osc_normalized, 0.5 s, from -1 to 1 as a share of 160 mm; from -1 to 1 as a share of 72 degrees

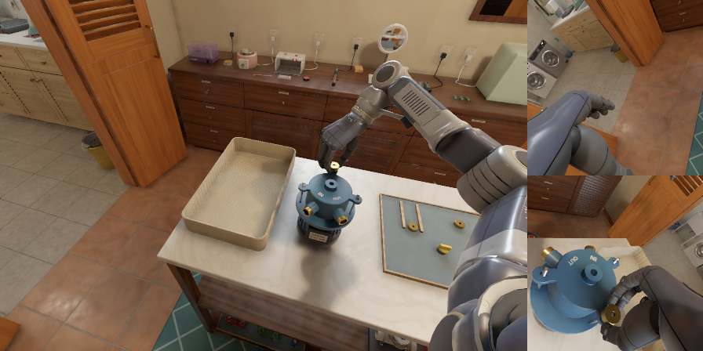R 533 -291 207, 0 0 -100, -17 98 0, 23, tips 15 27 124, 23 66 125, 6 65 126, -10 40 66, -21 39 59. L 378 442 307, 0 0 -100, -94 -35 -1, 96, tips 15 12 123, 21 -106 124, 4 -106 125, -13 -107 122, -28 -104 102. Base. Head -12 45. Camera 97 0 644, 70 -15 -70, -21 -98 1

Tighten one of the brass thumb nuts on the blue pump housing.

[0.000, 0.000, 0.000, 0.000, 0.000, 0.000, 0.89, 0.007, 0.066, -0.013, -0.001, -0.032, -0.008, 0.000, -0.020, -0.011, 0.000, 0.000, -0.012, 0.003, -0.001, -0.017, 0.000, 0.000, 0.000, 0.000, 0.000, 0.000, -1.00, 0.000, 0.000, 0.000, 0.000, 0.000, 0.000, 0.000, 0.000, 0.000, 0.000, 0.000, 0.000, 0.000, 0.000, 0.000, 0.000, 0.000, 0.000, 0.000, 0.000]
